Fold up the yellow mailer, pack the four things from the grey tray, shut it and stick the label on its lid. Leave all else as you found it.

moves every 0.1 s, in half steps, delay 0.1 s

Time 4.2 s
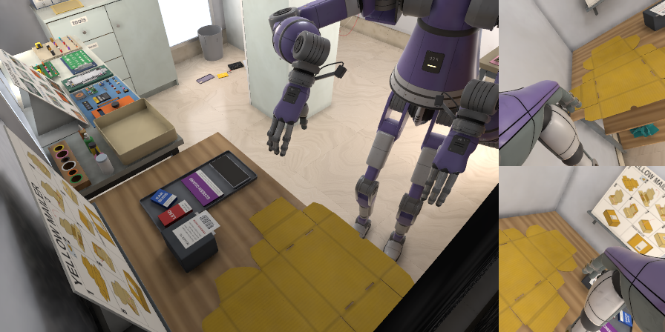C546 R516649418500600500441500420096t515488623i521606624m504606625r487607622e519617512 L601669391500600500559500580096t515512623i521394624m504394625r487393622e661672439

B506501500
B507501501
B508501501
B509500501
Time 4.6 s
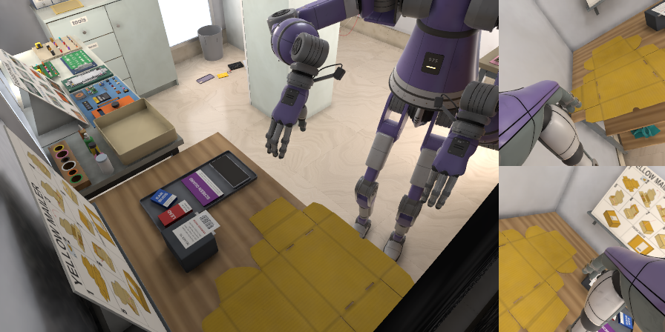C546 R515649416500600500441500419096t515488623i521606624m504606625r487607622e518617509 L600669389500600500559500581096t515512623i521394624m504394625r487393622e660672437

B509500501
B509500501
B509501501
B510501502
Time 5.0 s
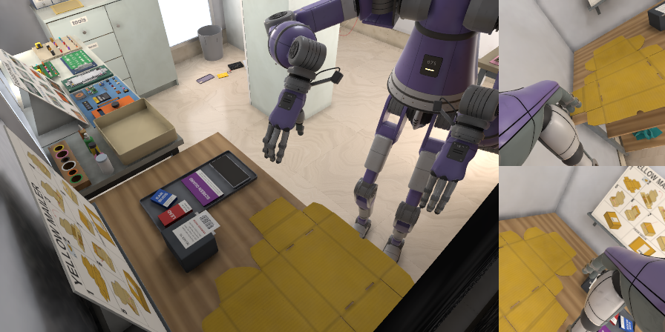C546 R513649412500600500441500419096t515488623i521606624m504606625r487607622e516617506 L598669386500600500559500581096t515512623i521394624m504394625r487393622e658672433

B511501502
B511500501
B511500501
B511501502
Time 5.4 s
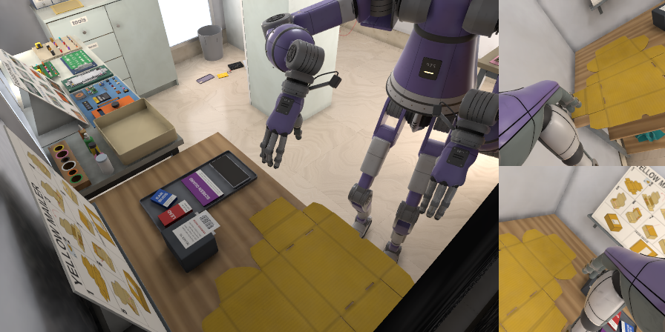C546 R511649408500600500441500419096t515488623i521606624m504606625r487607622e513617501 L597669382500600500559500581096t515512623i521394624m504394625r487393622e656672430

B511501502
B511501501
B510500501
B510500501
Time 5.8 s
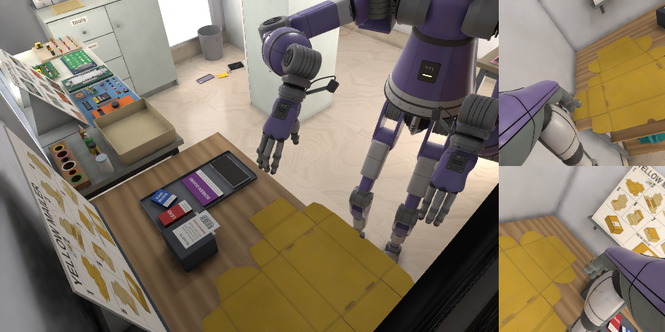C546 R509649403500600500442500419096t515488623i521606624m504606625r487607622e511617497 L595669377500600500558500581096t515512623i521394624m504394625r487393622e654672426

B510501502
B510501502
B509500501
B508500501
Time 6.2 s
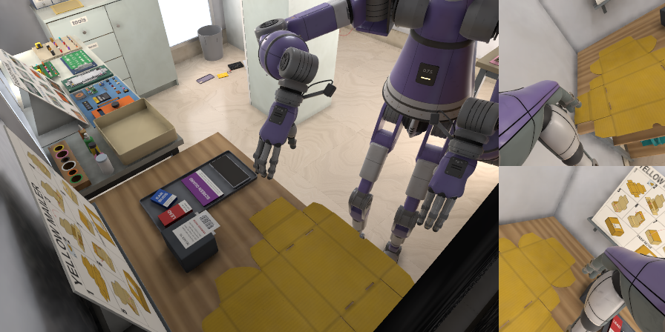C546 R507649399500600500442500418096t515488623i521606624m504606625r487607622e508617493 L593669374500600500558500582096t515512623i521394624m504394625r487393622e652672422

B508501501
B507501501
B506500501
B505500501
